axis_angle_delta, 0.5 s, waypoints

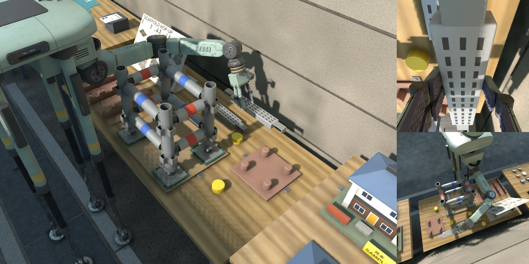R 736 -418 813, -3 -46 -89, 100 -8 0, 49. Base. Camera -251 -1122 1770, 50 52 -69, 72 -69 0

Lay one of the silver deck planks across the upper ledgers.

position: -8.1 6.3 17.1; rotation: -0.67 0.69 -0.26 0.5; gripper: 4.0
base: 0.0 0.0 0.0
